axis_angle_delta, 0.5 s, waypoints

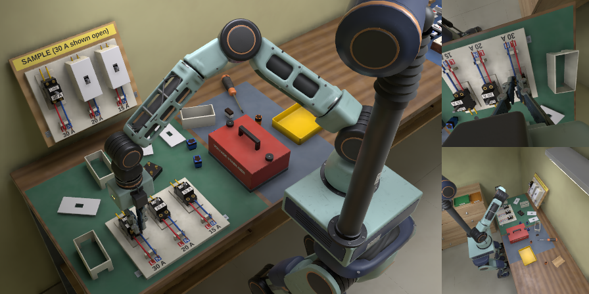R 317 470 872, 0 0 -100, 0 100 0, 7. Base. Camera -398 763 1920, 55 -44 -71, -62 -79 1

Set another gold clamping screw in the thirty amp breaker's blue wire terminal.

position: 0.0 0.0 -0.2; rotation: 0.64 -0.76 -0.12 0.1; gripper: 2.2
base: 0.0 0.0 0.0
